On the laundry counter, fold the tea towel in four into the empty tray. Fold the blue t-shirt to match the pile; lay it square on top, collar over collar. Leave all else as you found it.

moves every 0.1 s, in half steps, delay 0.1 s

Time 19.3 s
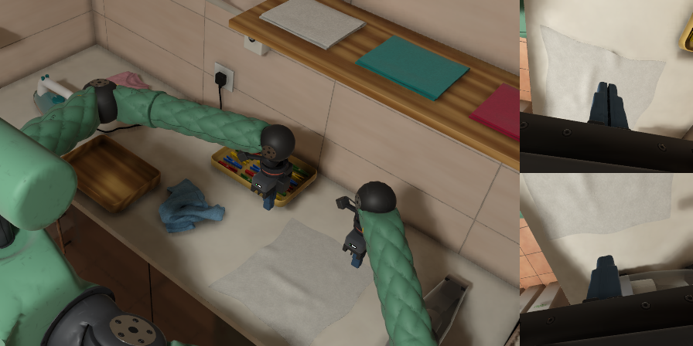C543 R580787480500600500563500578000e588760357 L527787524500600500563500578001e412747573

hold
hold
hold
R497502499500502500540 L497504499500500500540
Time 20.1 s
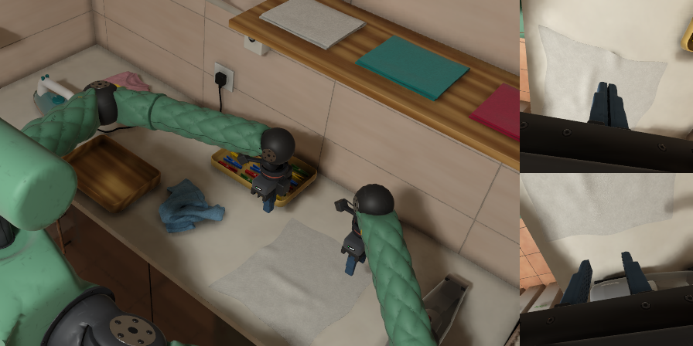C543 R579793480500600499563500578062e587761357 L527793524500600500563500578001e412750573

R494558501502500499527 L499560498499500498540
R492562502500500500500 L499562498502500499540
R494564501 L499562498502500499540e506532490
R494566501 L499564498500500500529e508530489
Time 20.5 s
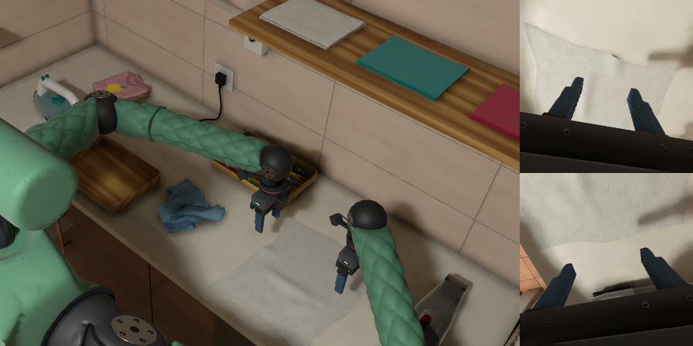C543 R579807481500600500563500578089e586766355 L528807524500600500563500578080e411758572

R494562501 L499562498
R494562501 L499564498
R495562498 L497564499
R496562500 L497564499
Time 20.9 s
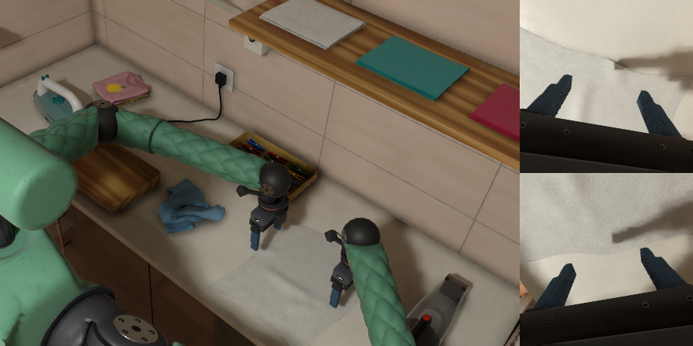C543 R578822481500600500563500578089e584771354 L528822524500600500563500578090e410765570

R497560499 L497560499
R497552499 L497554499
R497542499 L497544499
R497528499 L497528499
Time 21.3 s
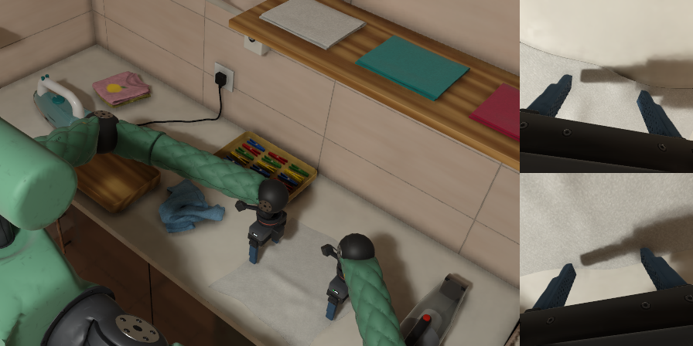C543 R578834481500600500563500578089e582775354 L528834524500600500563500578090e410771568

R497514499 L497516499e509506495
R496504500
hold
hold
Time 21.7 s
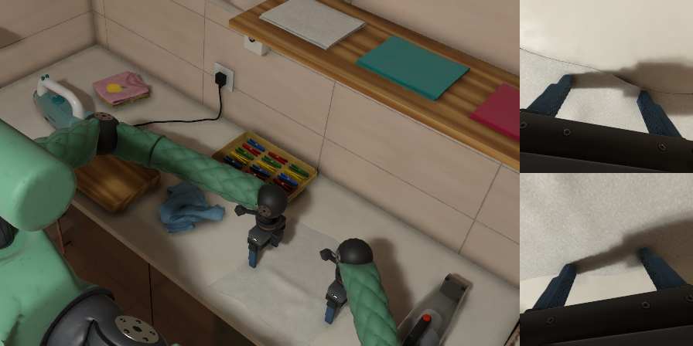C543 R578836481500600500563500578089e582776354 L528836523500600500563500578090e410771568

R497502499500500500490 L498502501500500500490
R497502499500500500490 L498502501500500500490
R497502499500500500490 L496502500500500500490
R497502499500500500492 L496502500500500500490
L496502500500500500490
